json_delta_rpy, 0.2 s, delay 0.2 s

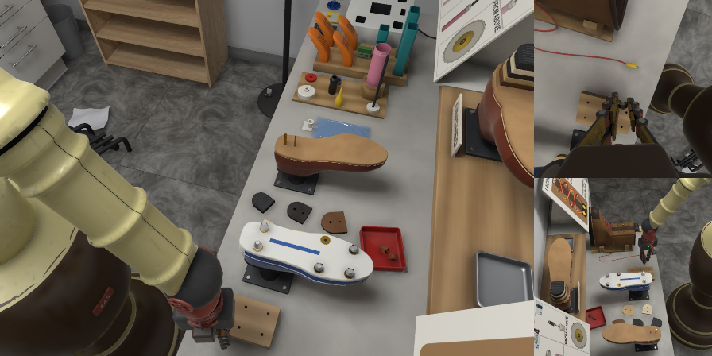R 465 25 76, 1 -2 -100, -91 -41 0, 17. Camera 634 -109 854, -23 54 -81, 92 39 -1

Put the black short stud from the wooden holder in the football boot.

{"arm": {"position": {"x": 17.5, "y": 8.2, "z": -0.2}, "rotation": {"roll": -0.9, "pitch": 0.2, "yaw": -19.1}, "grip": 0.10}}
